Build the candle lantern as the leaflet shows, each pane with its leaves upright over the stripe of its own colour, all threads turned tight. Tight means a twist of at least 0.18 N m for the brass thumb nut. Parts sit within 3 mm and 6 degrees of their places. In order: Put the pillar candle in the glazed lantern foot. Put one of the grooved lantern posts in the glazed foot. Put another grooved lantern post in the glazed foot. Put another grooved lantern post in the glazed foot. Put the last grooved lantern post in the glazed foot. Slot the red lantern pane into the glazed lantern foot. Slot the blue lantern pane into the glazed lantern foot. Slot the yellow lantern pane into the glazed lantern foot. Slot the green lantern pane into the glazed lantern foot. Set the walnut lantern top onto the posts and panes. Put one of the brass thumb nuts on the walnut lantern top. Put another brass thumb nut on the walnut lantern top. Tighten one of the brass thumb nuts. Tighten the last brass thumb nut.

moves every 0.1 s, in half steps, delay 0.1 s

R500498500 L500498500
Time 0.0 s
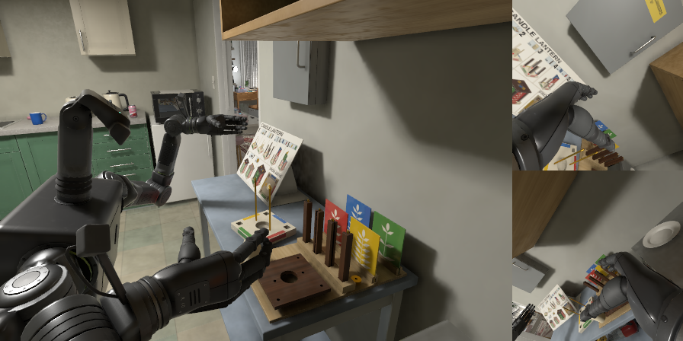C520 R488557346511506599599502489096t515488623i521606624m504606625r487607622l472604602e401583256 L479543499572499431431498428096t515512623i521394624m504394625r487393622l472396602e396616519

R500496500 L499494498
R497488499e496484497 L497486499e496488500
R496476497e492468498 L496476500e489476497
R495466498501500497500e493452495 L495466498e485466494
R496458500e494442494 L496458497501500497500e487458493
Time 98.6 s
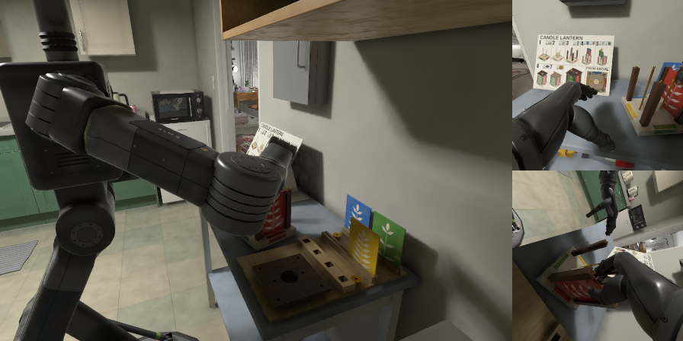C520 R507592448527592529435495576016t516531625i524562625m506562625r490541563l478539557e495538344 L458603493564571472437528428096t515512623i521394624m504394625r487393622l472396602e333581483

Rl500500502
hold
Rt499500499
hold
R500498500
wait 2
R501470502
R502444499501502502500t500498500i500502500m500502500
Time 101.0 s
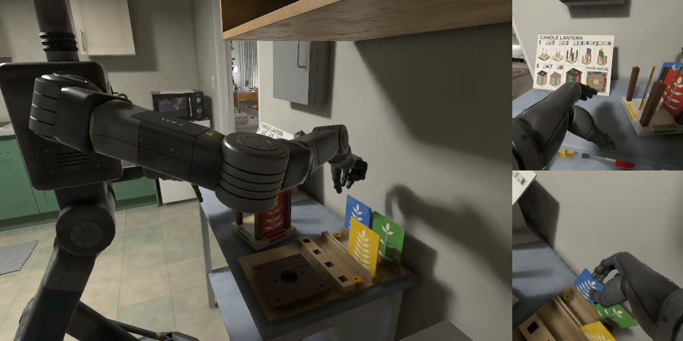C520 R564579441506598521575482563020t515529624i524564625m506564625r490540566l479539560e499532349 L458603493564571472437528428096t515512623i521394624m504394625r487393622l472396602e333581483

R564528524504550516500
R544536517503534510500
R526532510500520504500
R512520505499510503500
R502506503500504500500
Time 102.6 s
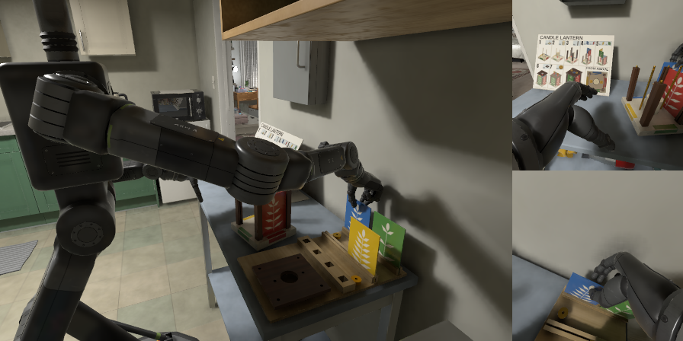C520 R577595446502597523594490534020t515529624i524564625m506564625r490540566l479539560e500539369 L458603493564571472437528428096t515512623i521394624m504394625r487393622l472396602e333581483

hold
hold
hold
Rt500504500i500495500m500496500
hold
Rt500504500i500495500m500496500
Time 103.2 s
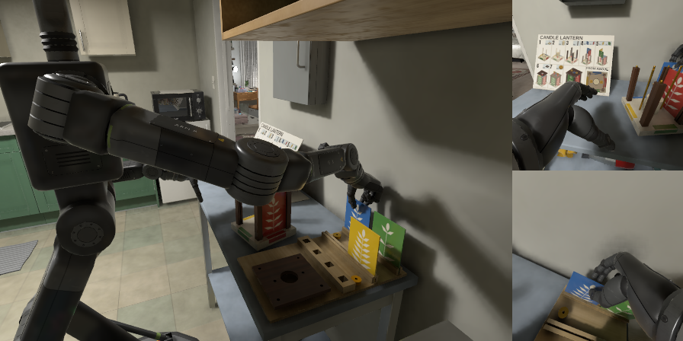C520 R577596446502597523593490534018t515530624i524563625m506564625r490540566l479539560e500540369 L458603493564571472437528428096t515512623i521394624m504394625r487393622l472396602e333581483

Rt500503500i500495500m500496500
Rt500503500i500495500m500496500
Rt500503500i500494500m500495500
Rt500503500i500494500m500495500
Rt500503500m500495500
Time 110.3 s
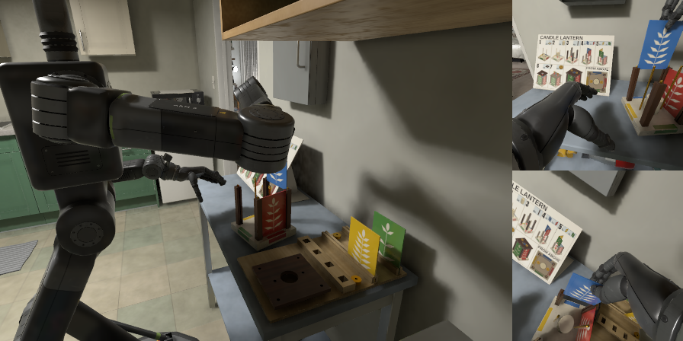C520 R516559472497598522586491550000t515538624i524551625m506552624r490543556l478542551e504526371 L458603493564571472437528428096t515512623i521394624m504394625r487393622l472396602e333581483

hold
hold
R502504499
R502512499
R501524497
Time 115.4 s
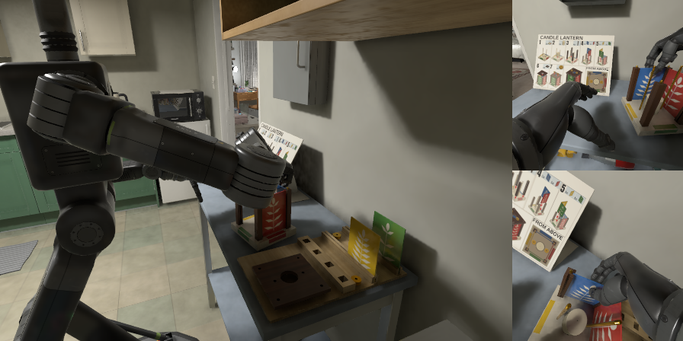C520 R516592472498598522587491548015t515532625i524561626m506561625r490540565l479538559e499542370 L458603493564571472437528428096t515512623i521394624m504394625r487393622l472396602e333581483

R502482495t500498500i500503500m500503500
R507452487497500499500
R516436471492502498500
R525440450487502493500
R536460425481504490500e510456456
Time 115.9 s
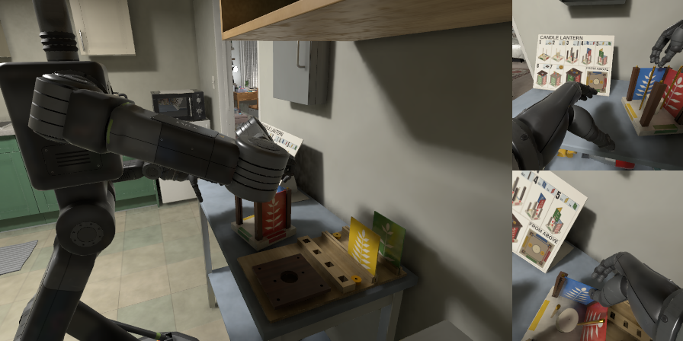C520 R519583468500598519587491548020t515530625i524564626m506564625r490540566l479539560e500538368 L458603493564571472437528428096t515512623i521394624m504394625r487393622l472396602e333581483

R548480405475506489500e505460447
R559494392473508488500e499466441
R569500390472508486500e496472443
R579500396469508485500
R589500405469508485500
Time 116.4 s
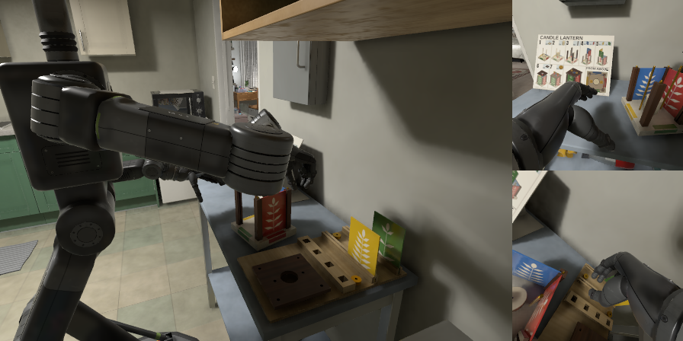C520 R531579445510599500589491545020t515530625i524564626m506564625r490540566l479539560e501529355 L458603493564571472437528428096t515512623i521394624m504394625r487393622l472396602e333581483

R597498416472508486500
R606500423472508486500e501484493
R597506436473506488500e504488507
R585518448477506488500e504494511
R564532462483504491500
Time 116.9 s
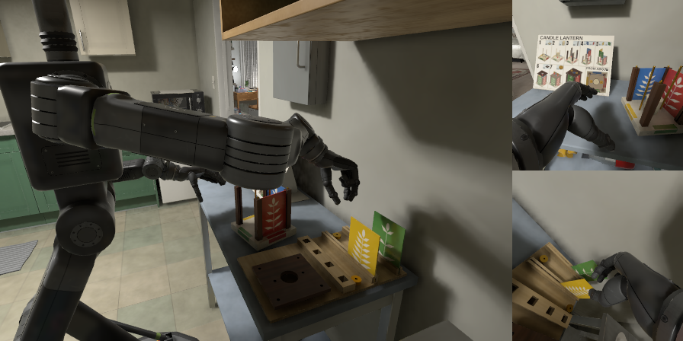C520 R558580421521593471591492541020t515530625i524564626m506564625r490540566l479539560e501525350 L458603493564571472437529428096t515512623i521394624m504394625r487393622l472396602e333581483

R541536475489502492500
R520532487
R506516494496500497500
hold
R499498503
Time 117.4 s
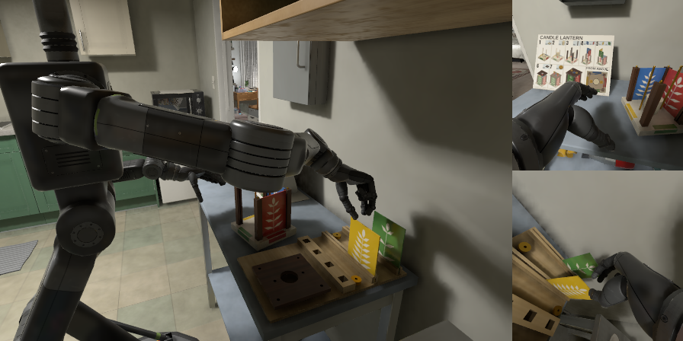C520 R567587416524590464591491540020t515530625i524564626m506564625r490540566l479539560e501527353 L458603493564571472437528428096t515512623i521394624m504394625r487393622l472396602e333581483

R499498503
R499500503
R499506503
R499516503
R499530503502500499500
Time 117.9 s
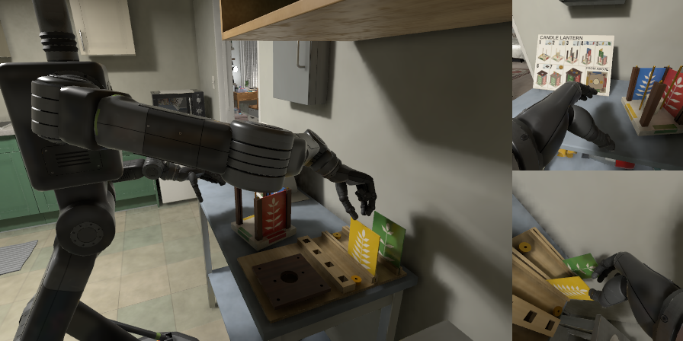C520 R567588416525590464591491540020t515530625i524564626m506564625r490540566l479539560e501527353 L458603493564571472437528428096t515512623i521394624m504394625r487393622l472396602e333581483

R499540503
R499536503
R499522503
R498510501
hold
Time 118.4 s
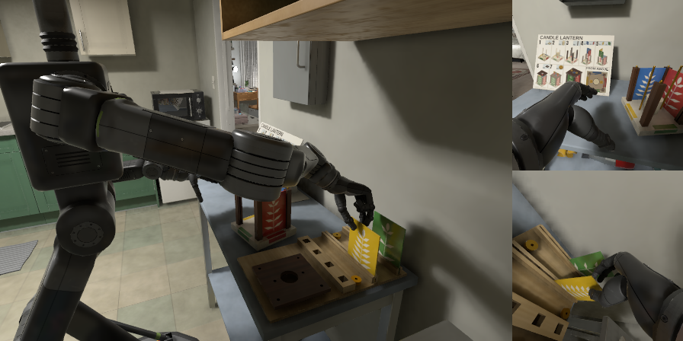C520 R567596417525590465591490540020t515530625i524564626m506564625r490540566l479539560e500532355 L458603493564571472437528428096t515512623i521394624m504394625r487393622l472396602e333581483

hold
R500498500
Rt500507500i500494500m500495500
hold
Rt500506500i500494500m500495500
Rt500506500i500494500m500495500
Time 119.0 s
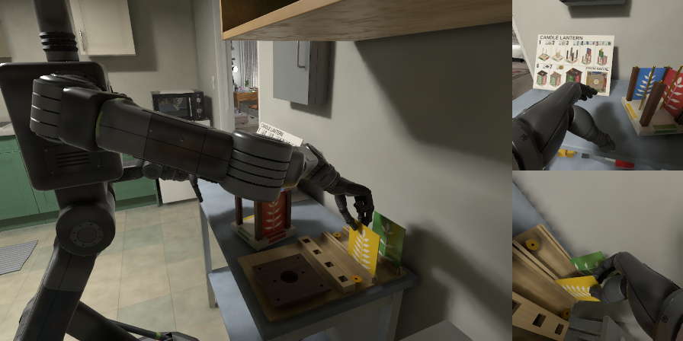C520 R567596417525590465591490540010t515535625i524559626m506560625r490540566l479539560e500532355 L458603493564571472437528428096t515512623i521394624m504394625r487393622l472396602e333581483

Rt500505500i500494500m500495500
Rt500506500i500494500m500495500
Rt500503500i500497500m500495500
Rt501506498i499496499m500498499
Rt501513495i498494497m500496497r500500498l500500498
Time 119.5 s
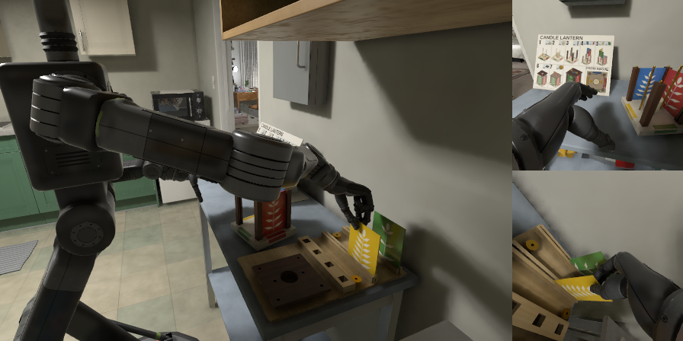C520 R566596417525590465591490540000t515539626i524554627m506554626r490540566l479539560e500532355 L458603493564571472437528428096t515512623i521394624m504394625r487393622l472396602e333581483

Rt502520492i498491496m500494496r500500497l501500497
Rm500493496
Ri498490496r500500497l501501497
R498488501r500500497
R498474501l500500498
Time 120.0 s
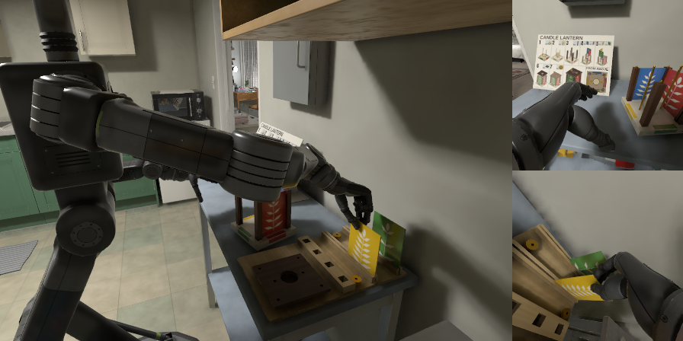C520 R567596417525590465591490540000t515541625i525554626m507554625r490540562l479540556e500532355 L458603493564571472437528428096t515512623i521394624m504394625r487393622l472396602e333581483

R501450502r500500497l500500498
R500428500e506464490
R500402500r500501497l500501498e507450487
R500382500e505444484
R498372501e504448491
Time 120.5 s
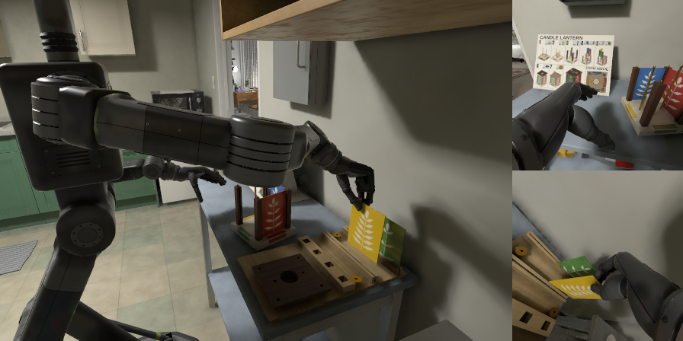C520 R567579417525590465591490540000t515541625i525553626m507555625r490541558l479541553e501525353 L458603493564571472437528428096t515512623i521394624m504394625r487393622l472396602e333582483

R497370502r499501499l500501499e501444490
R490376508500494500500
R482390512500488500500
R464412525498476501500t503518493m498492496r500501499l500500499
R444434538498464501500
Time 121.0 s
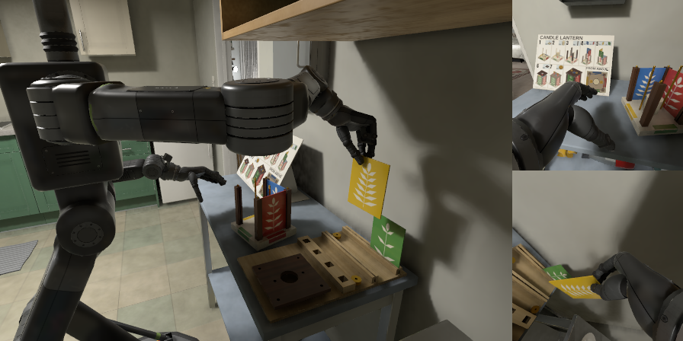C520 R564549419527590467588490546000t515541625i525553626m507555625r490542557l478542552e502512350 L458603493564571472437528428096t515512623i521394624m504394625r487393622l472396602e333581483

R423460555500450500500
R406480566500438500500e492490477
R396494572501432502500
R392498574501428502500
R392500574501428502500
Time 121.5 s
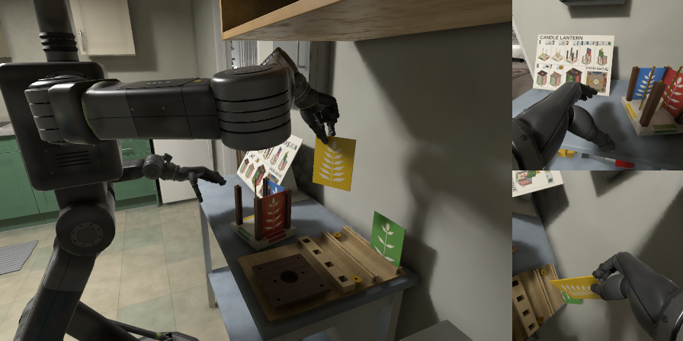C520 R542542435540590483556490582000t515541625i525553626m505555625r490542556l478542551e500508345 L458603493564571472437528428096t515512623i521394624m504394625r487393622l472396602e333581483

R392500577501426502500
R394500577501426502500
R394500577501426502500e508500523
R394500577501428502500e511498533
R396500576501428502500
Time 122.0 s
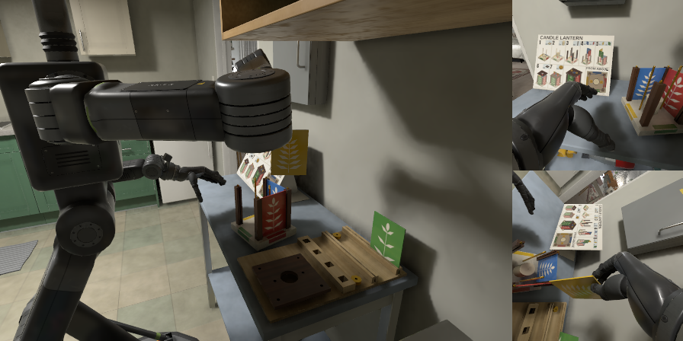C520 R515542454542590511495491599000t515541625i525553626m505555625r490542556l478542551e501510348 L458603493564571472437529428096t515512623i521394624m504394625r487393622l472396602e333581483

R403502572501432502500
R414508564501440502500
R434528550501452502500
R452548536501464502500
R471552521501478502500
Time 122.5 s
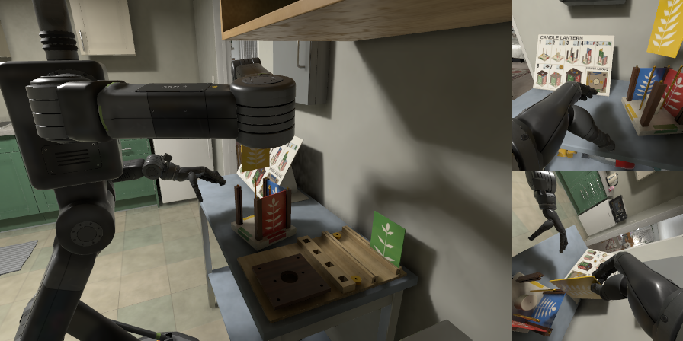C520 R493545471530590530446490584000t515541625i525553626m505555625r490542556l478542551e504512361 L458603493564571472437528428096t515512623i521394624m504394625r487393622l472396602e333581483

R487544510
R497524502500498500500
hold
R500500500
hold
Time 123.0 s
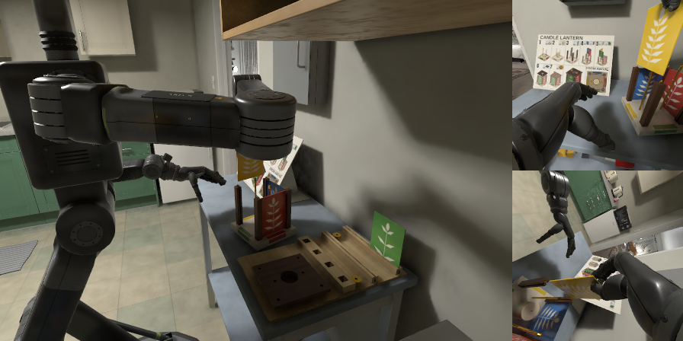C520 R490553473528590532440490580000t515541625i525553626m505555625r490542556l478542551e504518364 L458603493564571472437528428096t515512623i521394624m504394625r487393622l472396602e333581483

hold
hold
R501500497503502498500
R501504497503504498500e500496491
R500506496503506498500
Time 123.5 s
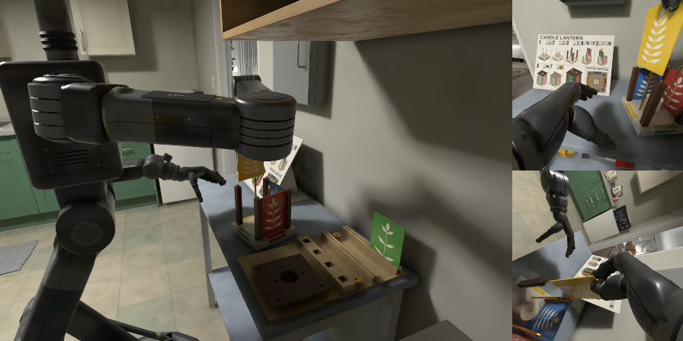C520 R490553473529590533441490580000t515541625i525553626m505555625r490542556l478542551e504518363 L458603493564571472437528428096t515512623i521394624m504394625r487393622l472396602e333581483

R500504496503508496500
hold
R500500500502502499500
hold
hold
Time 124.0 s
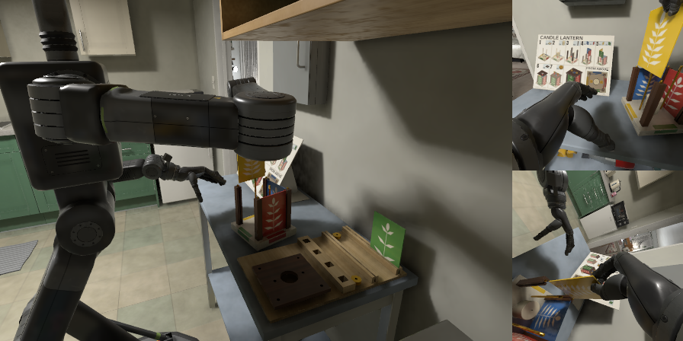C520 R490554472532589533444489582000t515541625i525553626m505555625r490542556l478542551e504518362 L458603493564571472437528428096t515512623i521394624m504394625r487393622l472396602e333581483

hold
R502502499
R502506499499500498500
R502508499i497490496m500492496r500501500
R500510500
R500512500
R500514500
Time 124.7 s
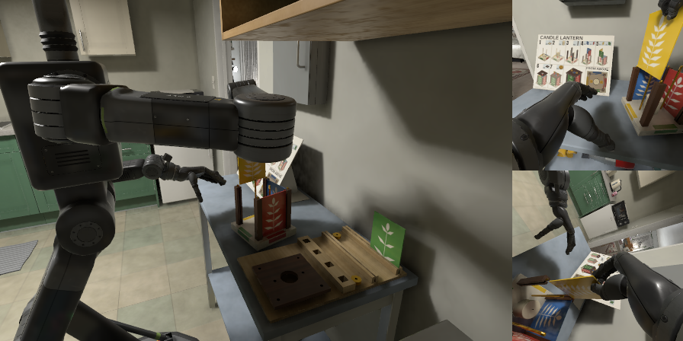C520 R491556472532589533444490582000t515541625i524553626m506555625r490543556l478542551e504519362 L458603493564571472437528428096t515512623i521394624m504394625r487393622l472396602e333581483

R500512500
R500508500
R502504499
hold
hold
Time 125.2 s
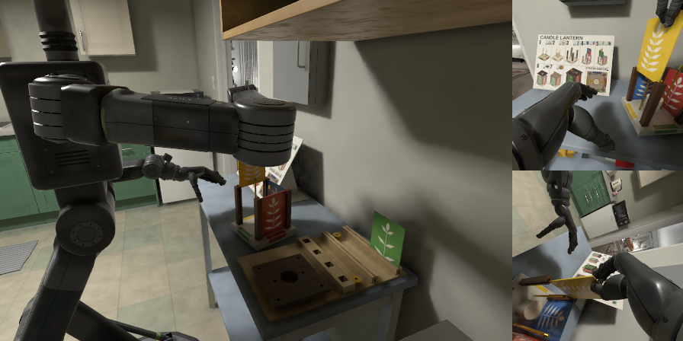C520 R491559472532589533444490582000t515541625i524553626m506555625r490543556l478542551e504520362 L458603493564571472437528428096t515512623i521394624m504394625r487393622l472396602e333581483

hold
R500504500
R498512501
R497524499
R499534498499500503500
R500542500
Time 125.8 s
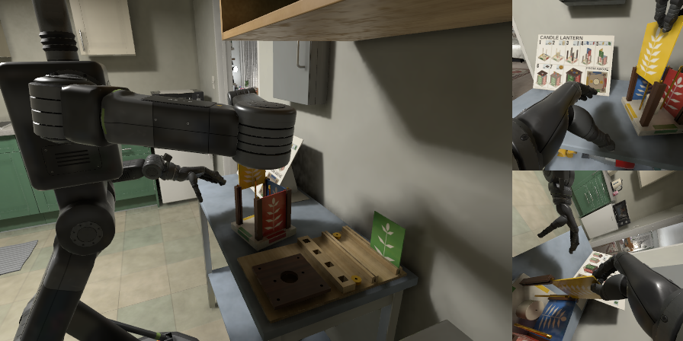C520 R491562472532589533444490582000t515541625i524553626m506555625r490543556l478542551e503522362 L458603493564571472437528428096t515512623i521394624m504394625r487393622l472396602e333581483

R500544500
R500536500
R502526499
hold
R500502500
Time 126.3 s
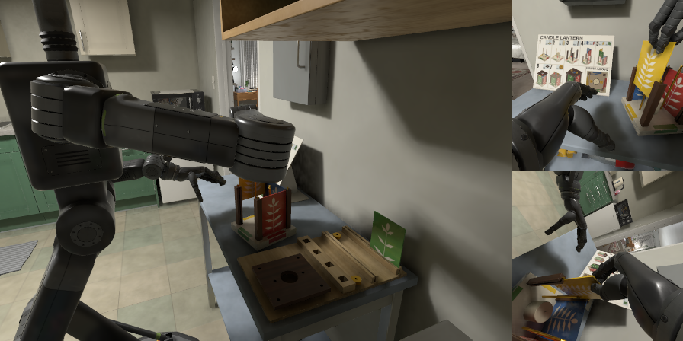C520 R491572472531589532444490582000t515541625i524553626m506555625r490543556l478542551e503527362 L458603493564571472437528428096t515512623i521394624m504394625r487393622l472396602e333581483

hold
hold
R500502500
R500508500502500499500
R500518500
R501526497502502499500
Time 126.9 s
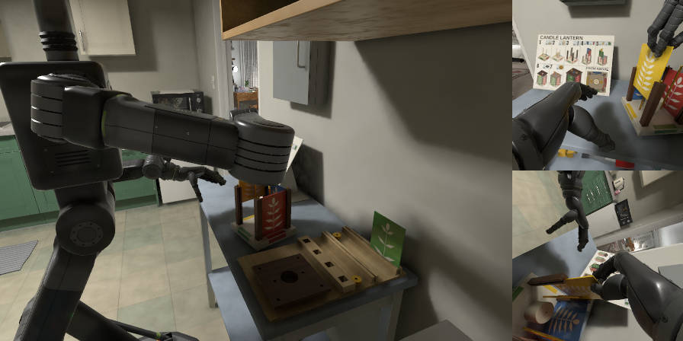C520 R491573473532589533444489582000t515541625i524553626m506555625r490543556l478542551e502528362 L458603493564571472437528428096t515512623i521394624m504394625r487393622l472396602e333581483

R502534499
R500538500
R500540500e497514504
R500540500
R500530500
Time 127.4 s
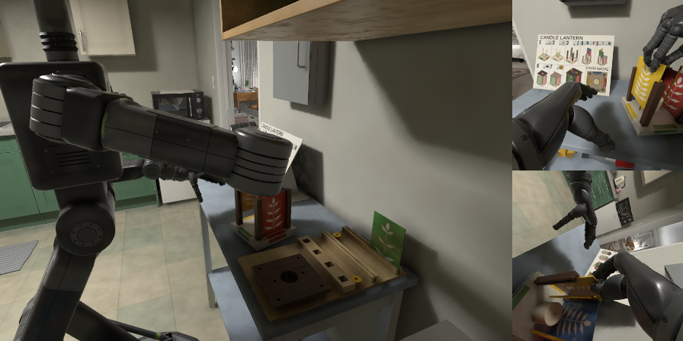C520 R491583472532589533445489583000t515541625i524553626m506555625r490543556l478542551e501533361 L458603493564571472437528428096t515512623i521394624m504394625r487393622l472396602e333581483

R499520498
R502508499
hold
hold
hold
R500504500
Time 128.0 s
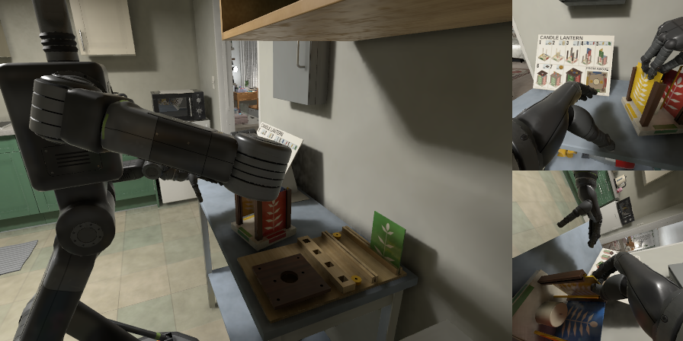C520 R491587472532589533445489583000t515541625i524553626m506555625r490543556l478542551e501535362 L458603493564571472437528428096t515512623i521394624m504394625r487393622l472396602e333582483

R500510500
R500518500500498500500
R500522500
R500522500i497489495
R502516499t502514495i497492497m500494497
